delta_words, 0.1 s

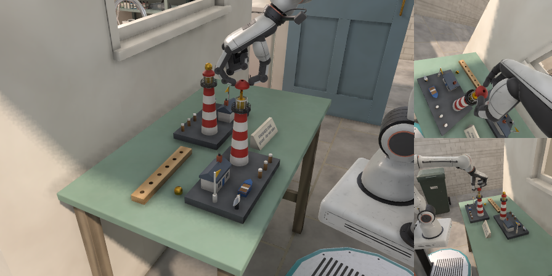R 94 381 926, 0 100 0, -100 0 -2, 18, tips 24 40 155, 24 94 156, 9 64 89, -14 60 80, -31 59 73. Base. Camera 666, -1 51 86, 100 2 0

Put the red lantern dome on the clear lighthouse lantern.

R down 1 tipaway 0 close 15t501507498i501493498m500500500r500500500l500500500 B500500500
